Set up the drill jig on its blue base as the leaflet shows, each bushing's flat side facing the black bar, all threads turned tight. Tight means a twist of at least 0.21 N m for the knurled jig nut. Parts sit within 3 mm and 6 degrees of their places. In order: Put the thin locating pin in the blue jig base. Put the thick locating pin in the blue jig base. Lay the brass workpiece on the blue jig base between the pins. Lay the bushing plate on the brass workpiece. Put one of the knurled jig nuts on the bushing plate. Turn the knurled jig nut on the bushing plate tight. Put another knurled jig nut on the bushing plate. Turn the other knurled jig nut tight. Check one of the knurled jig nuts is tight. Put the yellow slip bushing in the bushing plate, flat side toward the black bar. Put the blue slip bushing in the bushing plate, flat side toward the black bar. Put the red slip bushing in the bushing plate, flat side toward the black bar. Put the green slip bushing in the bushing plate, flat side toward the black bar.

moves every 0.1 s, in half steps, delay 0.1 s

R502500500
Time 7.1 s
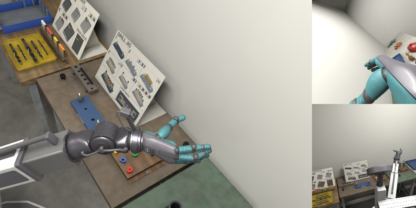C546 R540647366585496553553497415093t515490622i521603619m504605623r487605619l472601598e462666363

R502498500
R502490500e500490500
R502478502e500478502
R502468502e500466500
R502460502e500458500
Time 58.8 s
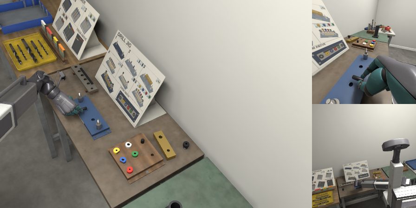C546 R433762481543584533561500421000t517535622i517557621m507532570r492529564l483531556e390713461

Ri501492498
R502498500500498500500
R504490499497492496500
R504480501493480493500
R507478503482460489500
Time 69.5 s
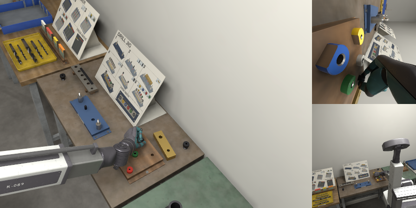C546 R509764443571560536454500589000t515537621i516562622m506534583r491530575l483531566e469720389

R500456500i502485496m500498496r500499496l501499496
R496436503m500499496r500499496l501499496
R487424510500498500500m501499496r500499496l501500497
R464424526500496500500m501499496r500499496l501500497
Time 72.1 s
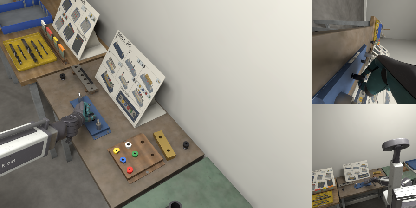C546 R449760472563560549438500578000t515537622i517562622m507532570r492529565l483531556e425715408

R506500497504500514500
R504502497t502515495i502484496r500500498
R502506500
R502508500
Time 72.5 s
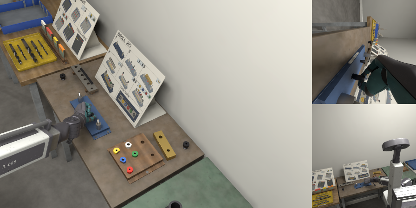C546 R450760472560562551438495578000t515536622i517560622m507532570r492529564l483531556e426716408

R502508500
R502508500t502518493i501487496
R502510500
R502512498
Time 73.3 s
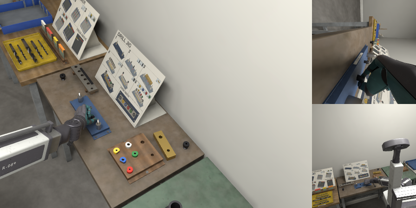C546 R450764472560562551438495578000t515536622i516560622m507532570r492529564l483531556e427720408

hold
hold
Rt501509497i501493498r500500499
Rt499500500i500501500r500500499
R502498500t500499500r499500500
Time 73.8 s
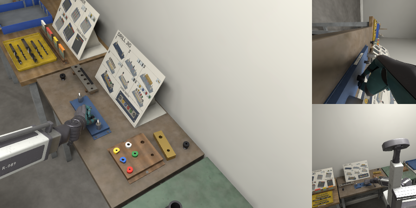C546 R450764472560562551438495578000t515535623i516562622m507533570r492529564l483531556e427720408

Rt500499500r499500500
Rt500499500i500499500r500500499
Ri500501500r501500500
Rt500495500i499504501m500500501
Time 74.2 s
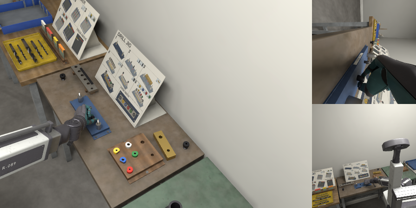C546 R450764472560562551438495578000t515533623i516562622m507533570r492529564l483531557e427719408

R504496499t500492499i499507501m500502505r500500505l500500506
R504482499t500494499m500501510r499501510l500500509
R504464499i500502500m500500510l499501510
R506440499m499502509r499502506l499501505
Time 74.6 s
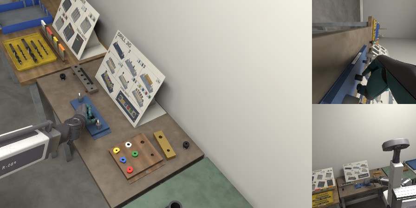C546 R450761472560562550438495578009t514527622i515569623m507533579r492529573l482531565e427716408

R514422500l500501502
R529422502m500502504r500501503l500501502
R542434499t501500500m500501503r500501502l500500504
R547458489
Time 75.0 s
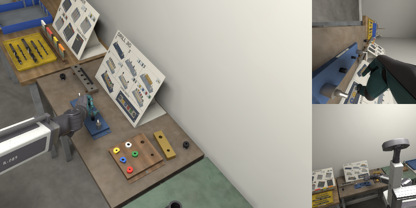C546 R455746472559563550438496578010t515527622i515568623m506536585r492531577l482532569e430704408

R543484479m500501502
R531508479
R520522485
R511518490
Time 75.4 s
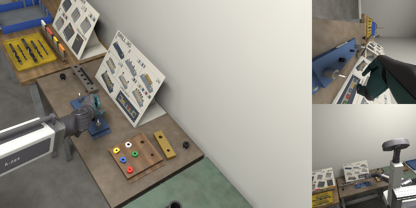C546 R461745469559562551438495578011t515526622i515568623m506537587r492532578l482532570e435704405

hold
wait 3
R502500500i500502501m500500501
Rt499492502i501511501m499505509
Rt499479502i503523499m498520526
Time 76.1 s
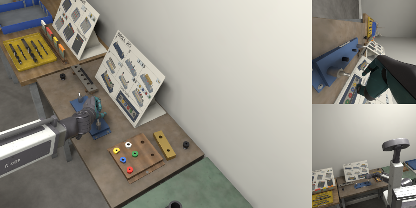C546 R461746468560562551438495578012t515526622i515570623m506537588r492532578l482532570e436705404

Rt500472501i505525498m499549534
Rt501475499i505522496m501559524
Rt501482498i506515497m502540511
Rm501524500
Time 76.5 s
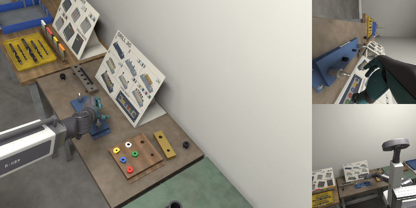C546 R461746468560562551438495578083t515497623i521598621m505590624r492532578l482532570e436705404

hold
hold
R523494492502506510500t500503500i500496501m500497500
R546490485506516523500t500507500i500493502m500492500
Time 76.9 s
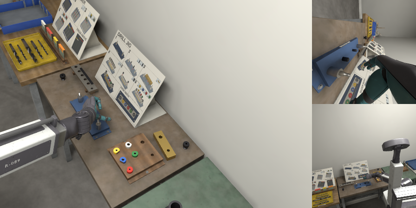C546 R462746468559563550438495579093t515490622i524604619m506605623r492532578l482532570e437704404

R575490476508530541500t500510500i500491503m500489500
R595494471510544553500t500511500i500493502m500489500
R608498467510554561500t500511500i500494502m500489500
R612502466506560562500t500511500i500493501m500490500
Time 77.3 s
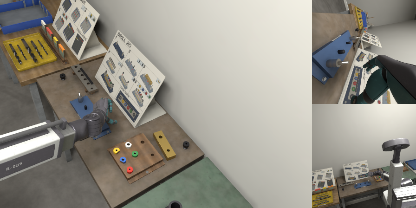C546 R480745462546579540470472591073t516504622i524593622m506590623r492532578l482532570e450704401

R608504467503562558500t499508500i500491501m500495500
R599506470500560551500t499500500i500496501m500497500
R591510472497558543500t500499500i500496500
R585510475494556537500t500500499i500497500
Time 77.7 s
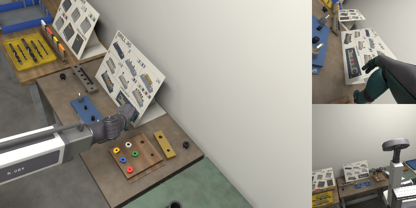C546 R499747455527593525522469593061t515509622i524585623m506584623r492532578l482532570e464702401

R583512477491556536500t500503500
R583516477489556534500t500504500i500501500m500497500
R585520475485558533500t500499500i500501500m500499500
R591524474481562531500t500499500
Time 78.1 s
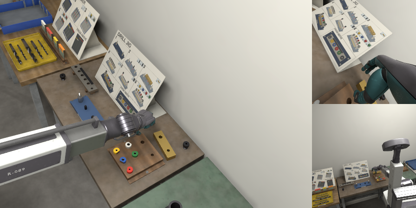C546 R514750450511599513558483580057t515512622i524584623m506582623r492532578l482532570e477699406

R595536473478562528500t500506499i500497500m500497499r500499498l501500499
R591544474477558524500t500501500i500501500m500501500r499500500l501501500
R570546479482542517500t500502500i500501500m501500500
R543540487487524508500t500498500i500500499m500502500r500500501
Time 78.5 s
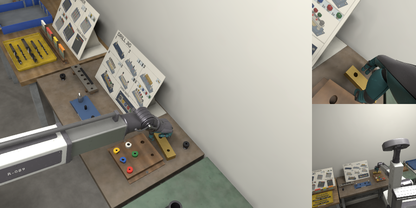C546 R531758444493600498587507549054t515514622i524584623m506582623r491531578l482532570e494701414

R519526493i500499500m500501500l500500501
hold
Rr500500499
hold
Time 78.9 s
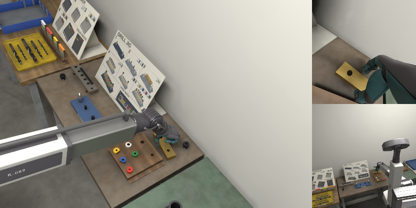C546 R535762442490599495589511543056t515512622i524583623m506583623r491531579l482532571e496704416

hold
R500510500
R500520498
R500524498
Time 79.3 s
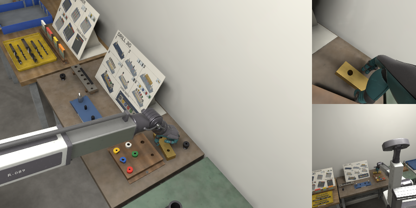C546 R535764442491599495589511544056t515512622i524583623m506583623r491532578l481532571e496705416

R500524498
R500518500
R502510500t500501500m500498500
R502506500t500504500i500497500m500495500
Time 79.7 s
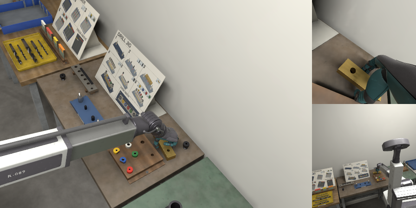C546 R535768442491599495589511544055t515513622i524583623m506583623r491532578l481532571e496709416

Rt500507500i500493500m500492500
Rt500510500i500490500m500490500
Rt500508500i500491500m500489500
Rt500506500i500493500m500500499
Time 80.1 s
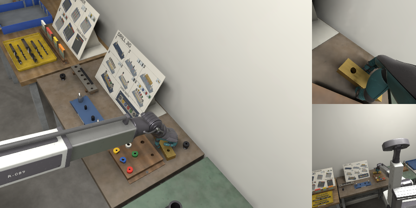C546 R535769442491599495589510544040t515520622i524575623m506575624r491532578l481532571e496709416

Rt500500499i499495499m500496498l501500500
Rt501514496i499489498m500489496r500499496l501499497
Rt503526491i498482497m499482495l502499496
Rt503529490i498481496m499482494r500499496
R500498498t503531488i498478495m499480493r500499496l502500496
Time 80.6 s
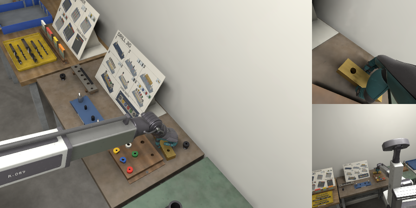C546 R535769442491599495589510544037t515521621i524573623m506573623r491531575l483531567e496709416

R500494498r500499496l502499496
R500488498r500499496l501499496
R500482498t503532488m500481494r500499496l501499496
R500474498
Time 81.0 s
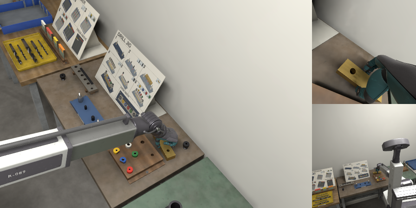C546 R535768442491599495589511544036t515520622i525572623m506572623r492529571l484530561e496708416

R500470498502500500500i497481496r500499496l500500497
R502476498
R502478498t504533487r500499496
Rr500500496l500501499
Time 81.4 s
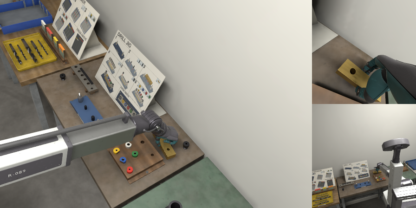C546 R535765442491599496589510544036t515520622i524572623m507572623r492528567l483530558e496706415

hold
R500488500
R498470500500498500500
R490446504500490500500i497480495r500500497l501500500
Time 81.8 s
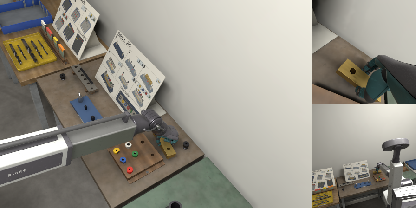C546 R535763443491599495589510544036t515521622i524572623m507572623r492528565l483531557e496704415

R467426511504466501500
R445416523508442501500
R426424530510424500500
R416434533510414498500
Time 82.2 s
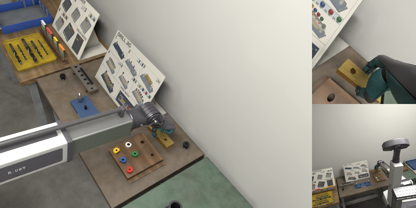C546 R522747448493600496562507578036t515520622i523572623m507572623r492528564l483531556e492692412

R412448534510408498500
R412454534510408500500
R412464536508408501500
R411466536508406499500
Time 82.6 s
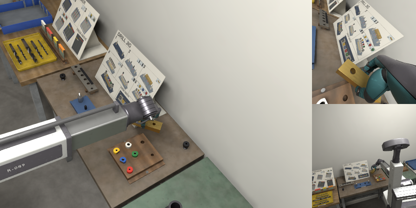C546 R507741455496600498510502599036t515520622i523571623m507572623r492528564l483531556e489687413

R408472535508406499500
R410474532508408499500
R410478532506406499500
R408482535504406497500
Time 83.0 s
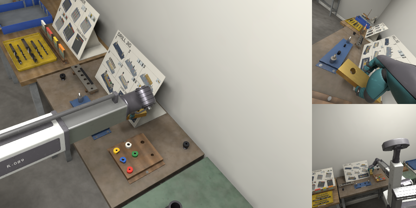C546 R488737462499600501446498584036t515520622i523571623m507571623r492528564l483531556e487684425

R410486534504408497500
R408488533503406495500
R408490533503406495500
R408494533501406494500
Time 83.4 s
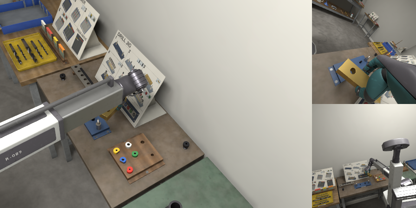C546 R470736470502600504406500533036t516520622i523571623m507571623r492528564l483531556e479683444

R408502535499408494500
R410508534499408492500
R414520534499410492500
R422532530499420492500
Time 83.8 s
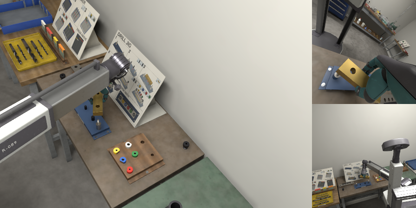C546 R452739477505600506405506469036t516520622i523571623m507571623r492528564l483531556e461685465

R445548521499444496500
R469558509500468498500i499481496
R490556502
R498548498
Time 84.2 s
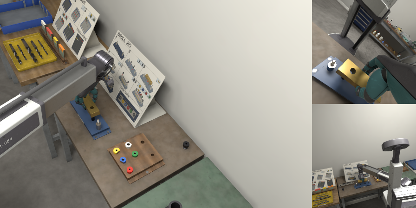C546 R444752481505600507418508444036t515520622i525571623m507572623r492528564l483531556e450695474

R500524498500500500500
hold
hold
hold
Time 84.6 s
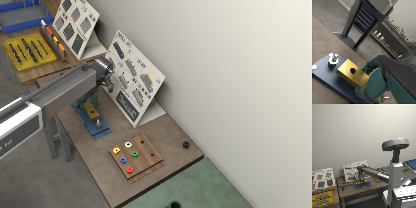C546 R443756481505600507418508444036t515520622i525571623m507572623r492528564l483531556e450699474

R502490498
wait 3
R500494498
R500498498500500502500
R500500498501500504500
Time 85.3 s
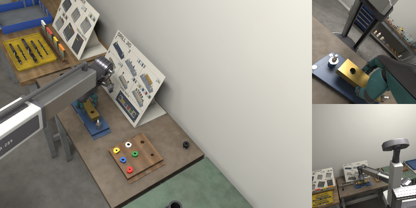C546 R443757481505600507418508444036t515520622i525571623m507572623r492528564l483531556e450699474

R502500498
R502502498
R502502498
R500502498
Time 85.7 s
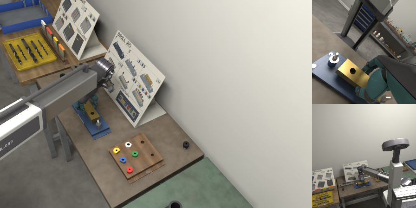C546 R443759481503600507418507444036t515520622i525571623m507572623r492528564l483531556e451701474

R500502498
R500502498
R502502498
R502502498t505534487
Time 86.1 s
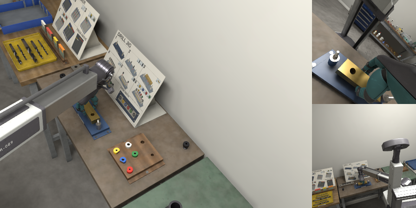C546 R443761481503600507418507444036t515520622i525571623m507572623r492528564l483531556e451703474

R502502498
R500500498
R500500498
R502498498
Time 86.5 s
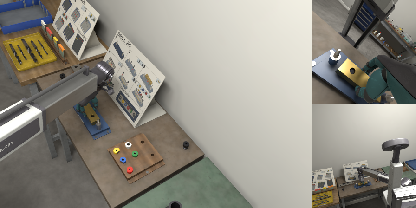C546 R443763481503600507418507444036t517520622i525571623m507571623r492528564l483531556e451705474

R502496498
hold
hold
R502500500t501518495i498490498m499491497r500500499
Rt500501500i500501500m500501500r500499500l500499500
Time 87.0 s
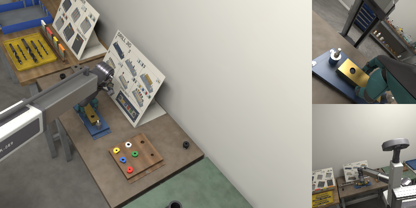C546 R443764481503600507418507444037t517520622i525572623m507572623r492528564l483531556e451706474

Rt500499500r499500500l499500500
R500494498r500500499l500501500
R500476498t500500499i500501500m500501500r500501500l501501500
R500456500500502500500t500500499l501500500
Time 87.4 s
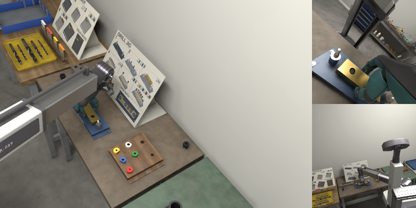C546 R443762480503600507418507444041t516517622i525573623m507573623r492528564l483531556e451704474

R497444509500516500500t500497500i500505500m500504500r500500501l500500501
R493444519500534502500t499499501i499503500r500500505l500499505
R489454536501556506500t499497500i499505499m499505499r499502509l500500509
R485464547501574508500t499496500i499506500m499507500r499502508l500501510
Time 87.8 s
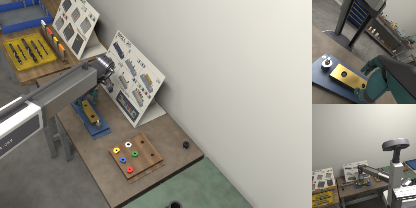C546 R442751485504600506407506464047t516516622i524577623m507578623r492529570l483530561e452695473

R484474555501586508500t499493500i499508500m499508500r499501506l500501507
R483480557501590506500r500501503l500501505
R485488559501592506500t500497500r500501503
R485492559503592506500
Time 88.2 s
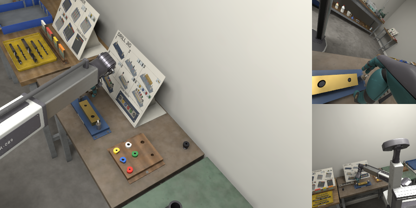C546 R438747497503600504403502525061t515509622i523585623m506585623r491531577l482531568e452692470

R487496561503592506500l500501502
R487498561503590506500l500501502
R489502560503590506500
R489504560503592504500
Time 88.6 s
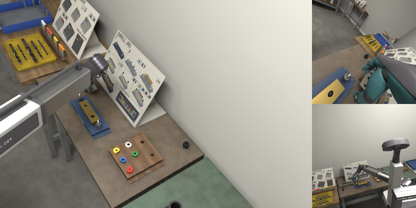C546 R435746509501600502438499578061t515509622i523585623m506585623r491531578l482532570e444692467

R489506560502590502500
R489506558502586502500
R489508556502582502500
R488510552502574500500
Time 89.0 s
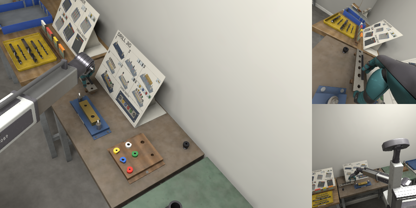C546 R433748521500600501495499600061t515509622i523585623m506585623r491531578l482532570e429694470

R487510549500570500500
R487512547500568500500
R487516547500566500500
R485520547500568500500
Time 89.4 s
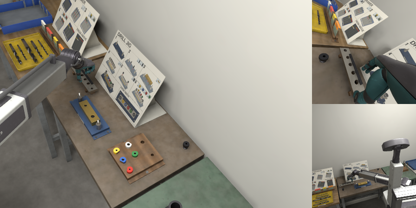C546 R430750531500600500542500591061t515509622i523585623m506585623r491531578l482532570e416696480

R483528549500570498500
R484534551500568498500
R486540543500552498500
R490538530500534500500
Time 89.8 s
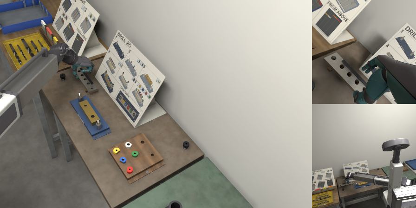C546 R427757541500600500578500563061t515509622i523585623m506585623r491531578l482532570e404701496

R496524515500516500500
hold
hold
hold
hold
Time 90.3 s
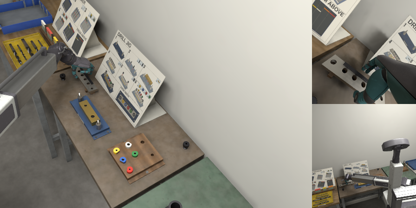C546 R426760543500600500582500557061t515509622i523585623m506585623r491531578l482532570e402704499

R502510500498500500500
R502520498
R502526498
R502522498
